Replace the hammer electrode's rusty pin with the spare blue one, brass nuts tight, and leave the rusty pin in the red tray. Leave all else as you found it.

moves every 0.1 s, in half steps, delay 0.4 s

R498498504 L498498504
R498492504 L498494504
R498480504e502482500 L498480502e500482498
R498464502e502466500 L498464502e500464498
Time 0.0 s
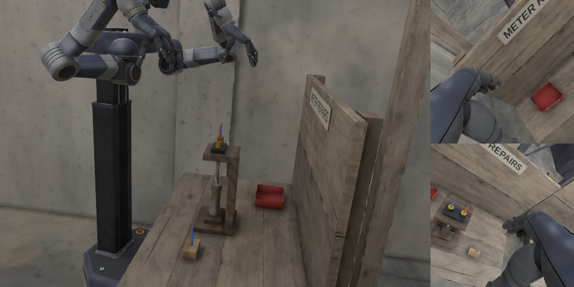C517 R454528513500600500595500469096t515488623i521606624m504606625r487607622l472604602e377532528 L518529596500600500405500531096t515512623i521394624m504394625r487393622l472396602e509522667

R498452502e502456500 L498452504e498456498
R498452504e504456500 L498452504e498458498
R498454504e504458498 L498454504e498458498
R498458504e502462498 L498460504e500460498
R498466504e500466500 L498466504e502466500
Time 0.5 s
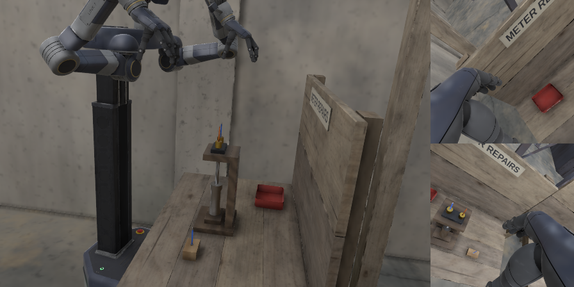C517 R454522512500600500595500469096t515488623i521606624m504606625r487607622l472604602e377528528 L518523596500600500405500531096t515512623i521394624m504394625r487393622l472396602e509517667

R498478504e498476500 L498478504e504476502
R498492502
hold
L500500502
hold
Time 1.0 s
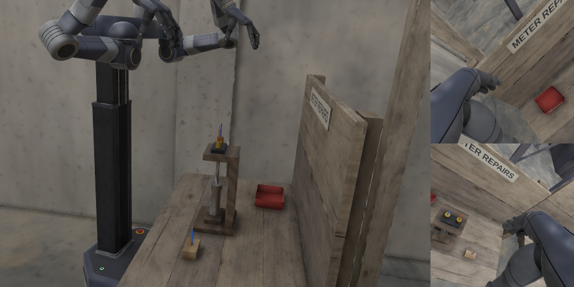C517 R454511513500600500595500469096t515488623i521606624m504606625r487607622l472604602e377517528 L518512596500600500405500531096t515512623i521394624m504394625r487393622l472396602e508506667

hold
Re510510493
Re525522484
Re541532477
Re543528479
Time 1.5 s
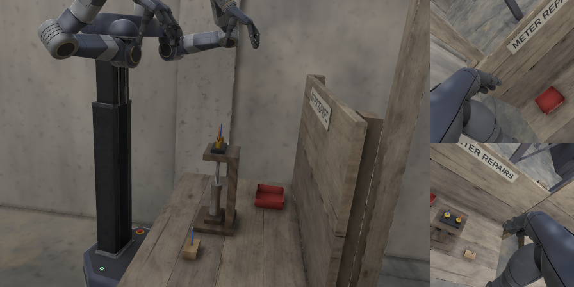C517 R454511512500600500595500469096t515488623i521606624m504606625r487607622l472604602e377516528 L518512596500600500405500531096t515512623i521394624m504394625r487393622l472396602e509505667

hold
hold
hold
hold
R498498504 B501495495
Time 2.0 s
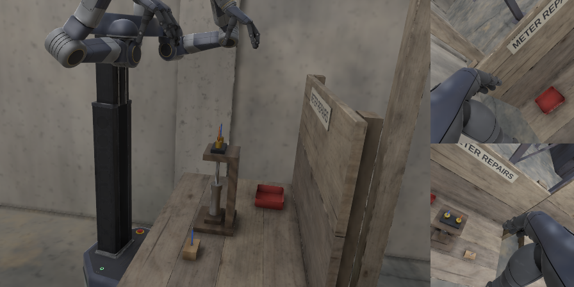C517 R454511512500600500595500469096t515488623i521606624m504606625r487607622l472604602e384521524 L518512596500600500405500531096t515512623i521394624m504394625r487393622l472396602e509505667

B503486485
B506476475
B508467466
B509459458
B510453451
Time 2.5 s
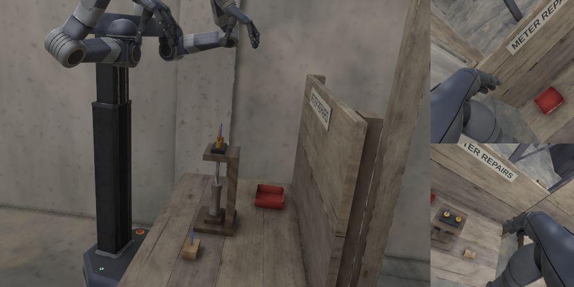C517 R453511512500600500595500468096t515488623i521606624m504606625r487607622l472604602e383522523 L518512595500600500405500532096t515512623i521394624m504394625r487393622l472396602e509505666

B511449447
B511446443
B511444442
B511445443
B510448445
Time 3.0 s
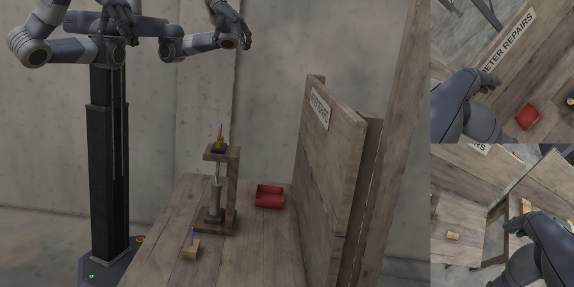C517 R428511484500600500589501454096t515488623i521606624m504606625r487607622l472604602e363522509 L505512555500600500411500546096t515512623i521394624m504394625r487393622l472396602e507505632

B509452449
B509457455
B508465463
B506473472
B504483482
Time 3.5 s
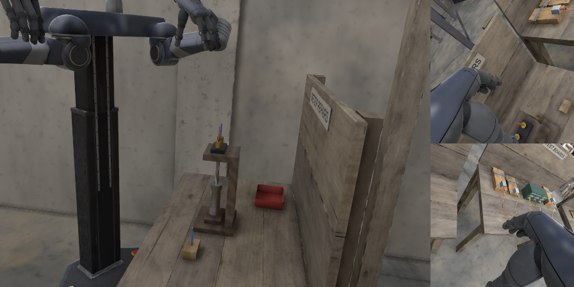C517 R386512453500600501577500436096t515488623i521606624m504606625r487607622l472604602e328522491 L476512506500600501423500564096t515512623i521394624m504394625r487393622l472396602e496505581

B502492492
hold
hold
hold
hold
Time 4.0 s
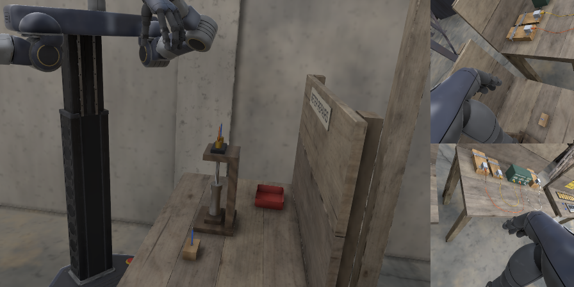C517 R361512441500600501569500428096t515488623i521606624m504606625r487607622l472604602e306521485 L458512484500600501431500572096t515512623i521394624m504394625r487393622l472396602e484505552

hold
hold
hold
hold
hold
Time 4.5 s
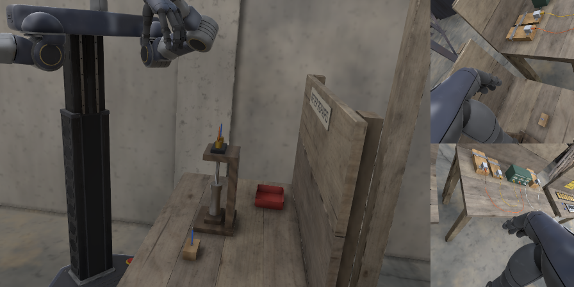C517 R362511442500600500569500428096t515488623i521606624m504606625r487607622l472604602e306522485 L458512485500600500431500572096t515512623i521394624m504394625r487393622l472396602e484505552

R500498504
Ri501500500m501500500r500484501l500495502 L498500502
Ri502500500r500456492l502471507
Ri502500500m502500500r502438465l506442491
Rr503453448l507442463 L500498504
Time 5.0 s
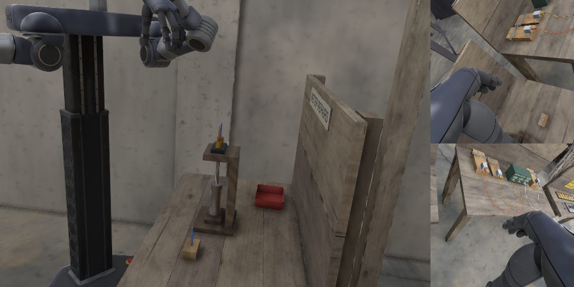C517 R362511442500600500569500428096t515488623i521606624m504606625r487607622l472604602e306522485 L458512485500600500431500572096t515512623i521394624m504394625r487393622l472396602e484505552

Rr502479458l505468455
Rl501493467
Rl500500489
Rr500500498l501500498
Rr500500498l500500498 Li499500500m500504500
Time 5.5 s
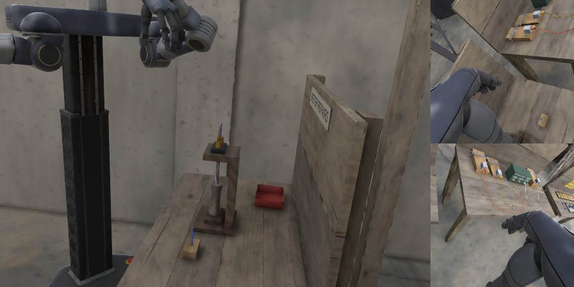C517 R362511441500600500569500428096t515488623i523606624m506606625r490540580l479540582e306522485 L458512484500600500431500572096t515512623i521394624m504394625r487393622l472396602e483505551

Rr500500498l500500498 Li498500500m500524497r500516501l500505502
Rr500500498l500500498 Li496500500m501550480r500543492l502529507
Li495500500m502555456r502562465l506558491
Rr500501499 Lm502534457r503548448l507558463
Rr500501499 Lm501512474l505532455
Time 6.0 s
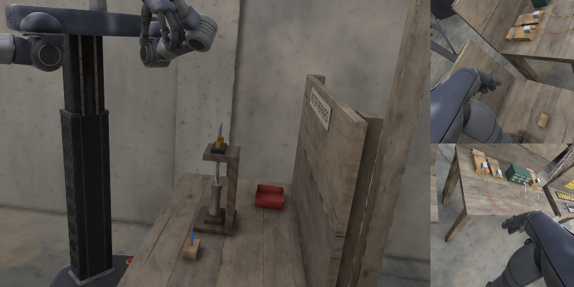C517 R362511441500600500569500428096t515488623i523606624m506606625r490540568l479539561e306522485 L458512484500600500431500572096t515512623i521394624m504397625r487394622l472396602e483505551

Lm500503492l501507470
Lm500501495r500500495l500500490
Rt500502501i501496501m500498500 Lt500498501i500502501r500499495l500500494
R508502507t500510501i500486501m500489500 L505502512500502500500t500490501i500511501r500499496
R519506515t500511501i500486501m500488500e496496506 L510508523t500488501i500512501e519504515
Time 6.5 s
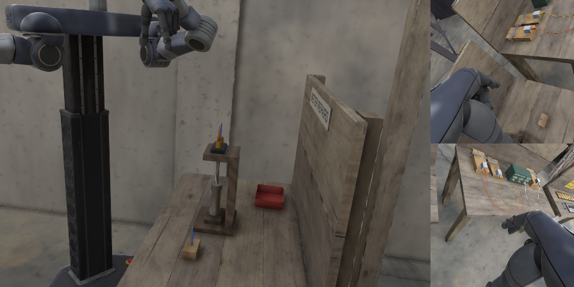C517 R362511441500600500569500428096t515488623i523606624m506606625r490540566l479539560e306522485 L458512484500600500431500572071t515512623i515396624m506456579r490461572l479462568e483505551

R536510524t500514501i500489500m500488500e491488513 L517516543500506500500t500487501i500512500e538506532
R552516533t500512500i500489500m500488500e498492504 L524520563500510500500i500510500e553512547
R569522544500502500500t500512500i500489500m500488500e509500489 L531526578498512500500i500511500e564510568
R579528549t500512500i500489500m500488500e517500481 L536534588500512500500t500497498i500511500e570500594
R585530551t500511500i500489500m500488500e523496477 L538538594502514502500t500492499i500511499e567492614
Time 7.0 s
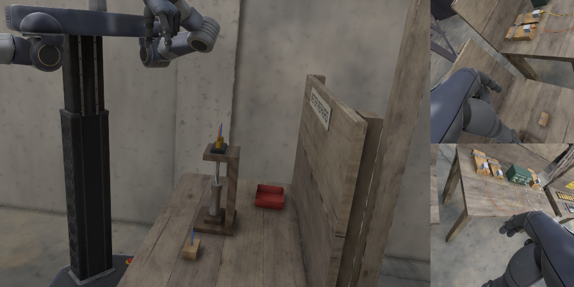C517 R365513443500600500569500428081t515498624i523592626m506596625r490540566l479539560e305521485 L459514487500600500432500573056t515503624i515408626m506456575r490460566l478461560e485505553

R585530551t500510500i500490500m500488500e528490472 L538538594502514502500t500490500i500512500e558494625
R585530549500502498500t500509500i500494500m500495500e534484470 L536538594500514500500t500489500i500512500e548516617
R583530549t500502500i500497500m500495500e540478467 L536536594500514500500t500489500i500511500e539542608
R585530551t500503500 L538536594502514500500t500490500i500506500e529546610
R585530551t500507499i500495499m500495499r500500499l500500499e571490449 L540536594502514500500t500490500i500505500e518546621
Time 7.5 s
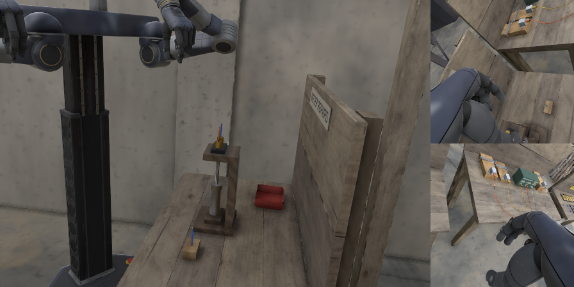C517 R385520454499600500568501427045t515516625i523575626m506577625r490540566l479539560e308519483 L468523509500600500441500581036t515491624i515425625m506456575r490460566l478461559e503506575

R585530551500502500500t500501500i500499500m500499500l500501500e600514434 L538536594500514502500t500489500e503542636
R585530549t500501500e620526434 L538538594500514502500t500497499i500505499e488554633
R585530549e621518450 L538538594502514500500t501480494i503521492m500500498r500500498l501500499e481574617
R585530551e608500467 L538536592500514500500t500496500i500499500m500500499r499500500l501500500e469594604
R583530551l500499500 L536536592500514500500t501484495i502512495m500500498r500500499l500500499e454598597
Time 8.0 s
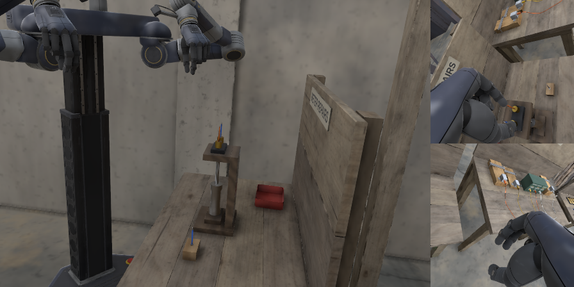C517 R409529467500600500568500426029t515525624i523568625m506569625r490540566l479539559e321515473 L478533535500600500453500588014t515476625i516437626m506456575r490460566l478461559e512515608

R583530549498502498500r500500501 L536538594502514500500t499507502i498489503m500500501r500500501l500500501e435580604
R583530549e590468498 L536538594502514500500t499505502e422572597
R583530549e587462509 L536536592500514500500e418578573
R583530547e589470514 L531532582500514500500e429572547
R583530547500502500500e595484518 L529528570502512500500e442556528
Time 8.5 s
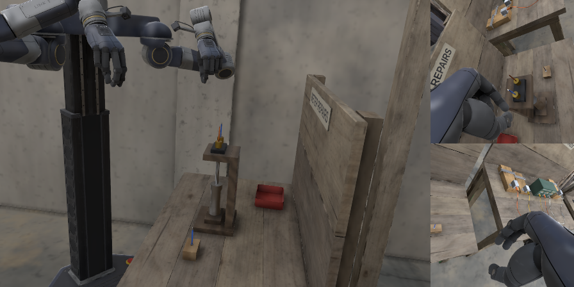C517 R433538481499600500567501426031t515524624i523569626m506570625r490540566l478539560e351516461 L489544560500600499465501594000t516461622i517449622m506456573r490460565l479461559e504537640

R583532547e598494522 L519522551502508498500
R583532547e594504526 L512514531502504498500
R581530547e590510532 L503506516502502500500
R581530547500502498500e587508539 L498500506
R581530547
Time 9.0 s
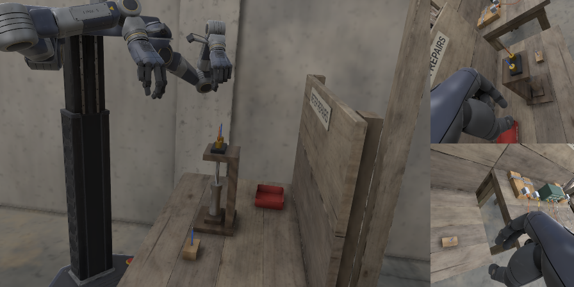C517 R457546494499600500566500425031t515524624i523569626m506570625r490540566l478539560e377508463 L498553582499600499476501597005t515468624i516440625m506456574r490460566l479461560e484557659

R581530547
R581530547
R581530547500502498500e570514560
R573526541e562520558
R560520534e549526551
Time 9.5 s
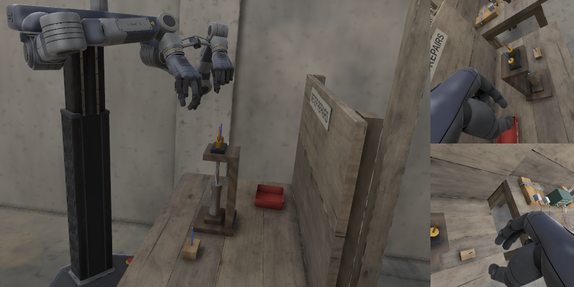C517 R480555507499600500565500424031t515524624i523569626m506570625r490540566l478539560e403510474 L499554585500600500478500597005t515468624i516440625m506456574r490460566l479461560e480560660

R542516525
R525510516
R510504507
hold
hold
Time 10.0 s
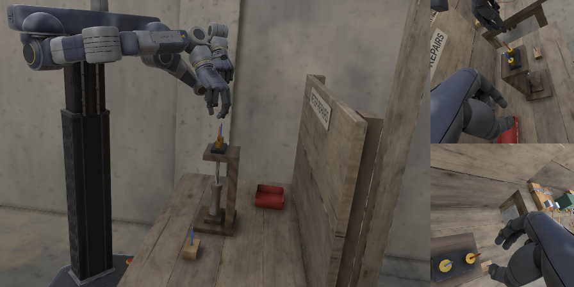C517 R501563519499600500564500423031t515524624i523569626m506570625r490540566l478539560e421516489 L499555585500600500478500597005t515468624i516440625m506456574r490460566l479461560e480560660

hold
hold
R496498500 L496498500
R494496500
hold
hold
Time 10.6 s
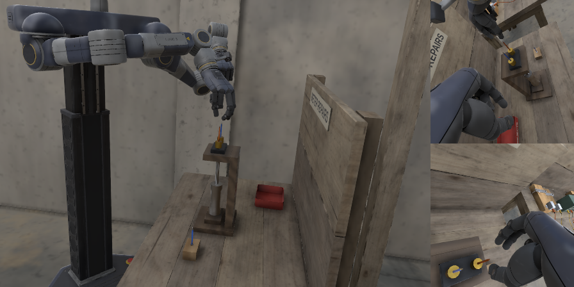C517 R504564520500600500564500423031t515524624i523569626m506570625r490540566l478539560e423517493 L499554585500600500478500597005t515468624i516440625m506456574r490460566l479461560e480560660

L496498500
hold
R496502500
R496506500 L496498500
R496512500
R496520500
R496532498
R498542498
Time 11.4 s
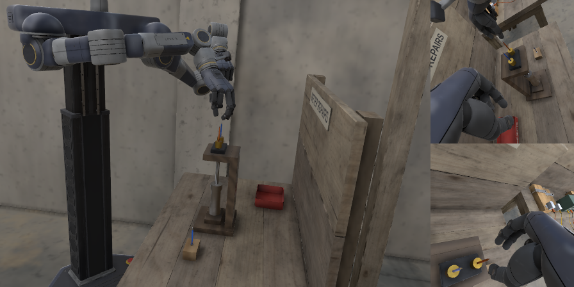C517 R503564520500600500564500423031t515524624i523569626m506570625r490540566l478539560e423517492 L499554585500600500478500597005t515468624i516440625m506456574r490460566l479461560e480560660

R498548500
R496552500e502522500
R496552500e502522500
R496546500e502524500
R496538500e502520502
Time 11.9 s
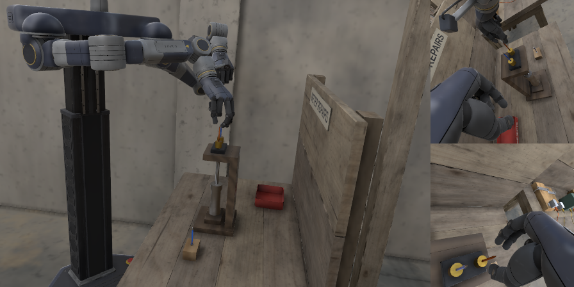C517 R503571520500600500564500423031t515524624i523569626m506570625r490540566l478539560e423521492 L499554585500600500478500597005t515468624i516440625m506456574r490460566l479461560e480560660

R496526500
R498512500500508500500t500501500i500499500m500499500
R498504500500526500500t500508499i500495499m500496499r500500499l501501499
R498500502500544500500t500501500i500499500m500499500l501500500
R498498502500558500500t501509498i500495499m500496499l501500499e532500556
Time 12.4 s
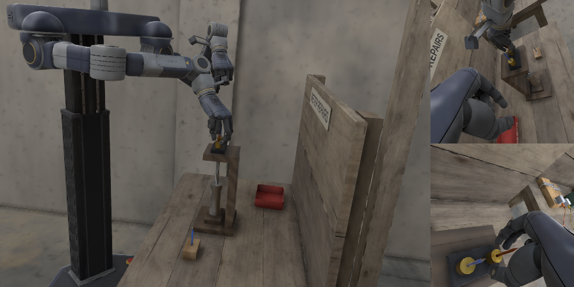C517 R503585520500600500564500423031t515524624i523569626m506570625r490540566l478539560e424528492 L499554585500600500478500597005t515468624i516440625m506456574r490460566l479461560e480560660

R498498502500564500500t501514496i499493498m500493498r500500497l500500497
R498496500500556498500t502520494i499489497m500490497l501500497
R496498498500540500500t502517494m500492497r500500497
R496498498500520500500t503517494i499492498m500492497r500500497l501501498
R496498498500496500500m500491497l500500498
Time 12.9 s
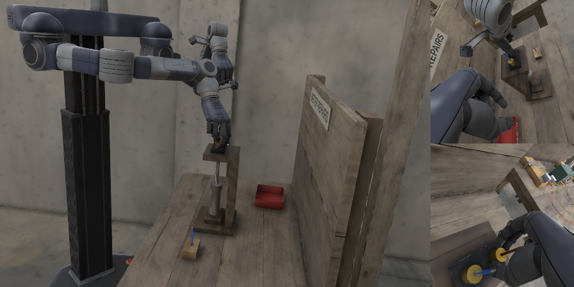C517 R503587520500600500538500408023t515528624i523566625m506567625r490540566l479539559e429529500 L499554585500600500478500597005t515468624i516440625m506456574r490460566l479461560e480560660

R498498498500462500500t503517494i499492498r500500497l500500498
R498498498500432500500t502518494r500500497l500500498e472490436
R498498498500408498500l500501498
R496498500500394498500e444492407
R496498500500390500500t501519493r500501498l500501498
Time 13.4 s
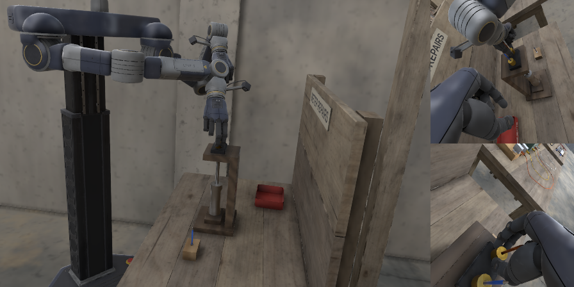C517 R503586521500600500510500401013t515534623i523561624m506563624r490540561l479540555e432530508 L499554585500600500478500597005t515468624i516440625m506456574r490460566l479461560e481559660

R498498500500392500500e437506426
R498498500502400498500e444506441
R496498500502408498500r500501499l500501499e457504459
R498498502500414498500
R498498500500420498500
